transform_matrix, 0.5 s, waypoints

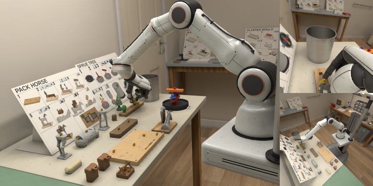R 773 -174 873, 41 -12 -91, -29 -96 0, 2, tips 21 48 176, 23 82 178, 9 62 100, -14 57 90, -30 56 81. Base. Camera -245 974 1341, 62 -73 -27, -77 -63 -8
matrix: 0.868 -0.286 0.406 0.773 -0.261 -0.958 -0.117 -0.174 0.422 -0.005 -0.906 0.873; gripper: 0.002; thumb: 0.021 0.048 0.176; index: 0.023 0.082 0.178; middle: 0.009 0.062 0.100; ring: -0.014 0.057 0.090; little: -0.030 0.056 0.081
base: 0.000 0.000 0.000

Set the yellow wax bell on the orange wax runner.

matrix: 0.866 -0.281 0.413 0.773 -0.255 -0.960 -0.116 -0.175 0.429 -0.005 -0.903 0.900; gripper: 0.000; thumb: 0.023 0.067 0.170; index: 0.025 0.065 0.172; middle: 0.009 0.062 0.093; ring: -0.014 0.058 0.083; little: -0.030 0.058 0.075
